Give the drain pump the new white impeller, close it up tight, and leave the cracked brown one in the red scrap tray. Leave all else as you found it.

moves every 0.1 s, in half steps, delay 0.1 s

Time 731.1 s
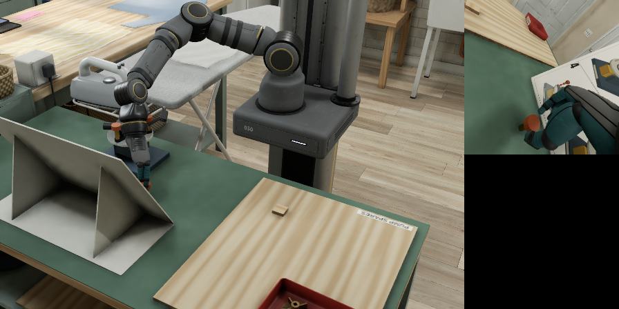C532 R449690521500600500520500402021t512516604i513562605m505536562e476620612

R500510500
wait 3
Rt501502500i500498500
Rt501504500i500496500
hold
Rt500504500i500496500
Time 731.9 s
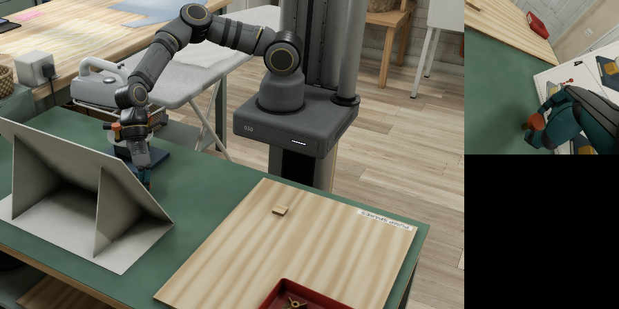C532 R449692521500600500520500402018t513518604i513560605m505536562e475621612

Rt500504500i500496500
Ri500496500
Rt500503500i500496500
Rt500499500i500499500
Rt500504499i500496499m500500499
Rt501508498i501492498m500500497
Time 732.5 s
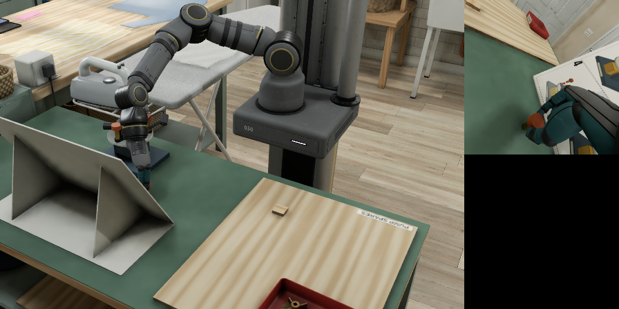C532 R449692521500600500520500402013t513521604i513556605m505536562e475621612

R500496500t501511497i501490497
R499476502500498500500m500500497
R496452509500494500500t500510498m500500497
R488416530500486500500e507484526
R479392552500476500500i502490498m500500497
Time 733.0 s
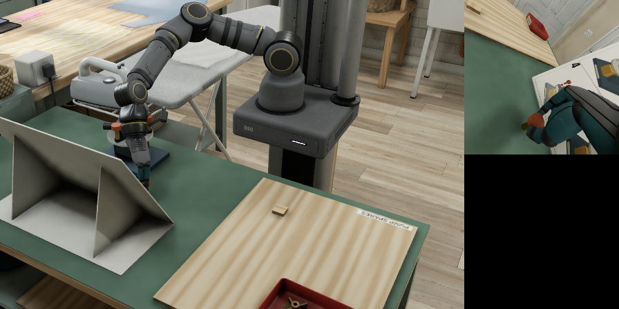C532 R449689521500600500521500402011t513522604i513555605m505537559e476620613

R470380576500466500500
R464382593500458500500
R460390605501456498500i501490497m500500498
R456398614501454498500
R453410620501454498500
